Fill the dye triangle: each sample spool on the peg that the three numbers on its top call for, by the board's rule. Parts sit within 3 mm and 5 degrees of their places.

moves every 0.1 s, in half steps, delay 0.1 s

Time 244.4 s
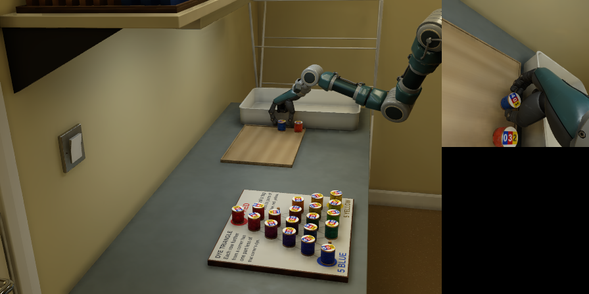C521 R556660734495600503412495547038t515520624i524573626m506573625r490540566l479539559e651631685

hold
Rt500505500i500494500m500494500
R502500499500498500500t500511500i500488500m500489500
Rt500503500i500498500m500499500
R502498499500498500500t501507499i500498499m500498499r500500499l500500499
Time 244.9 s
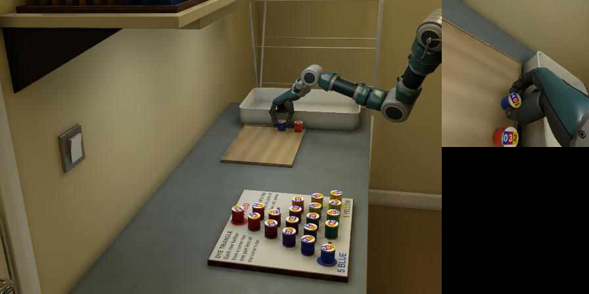C521 R556660734495600503412495547026t515525625i524566626m506567626r490540566l479539559e651631685

R501498497500498500500t501513497i499496498m500495497r500500497l500500497
R501496497i499494498m500493497l501500497
R501480497500498500500t501513496i499493498m500492497r500500497
R501458497500498500500m500492498r500500497l501501498
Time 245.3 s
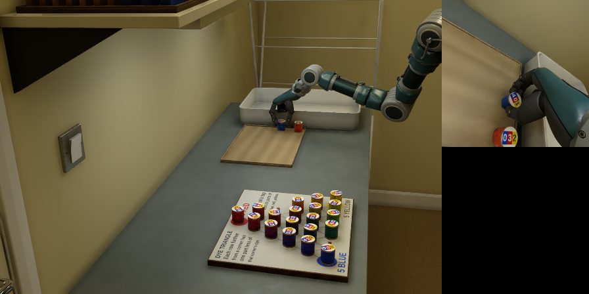C521 R556659734495600502411495546025t515527624i524566625m506568625r490540563l479539557e652631685

R502426499500492500500t501513497l500500498
R501408493500484500500r500500497l500500498
R494408467500480500500
R487426432500480500500m499493498r500501497l500501498
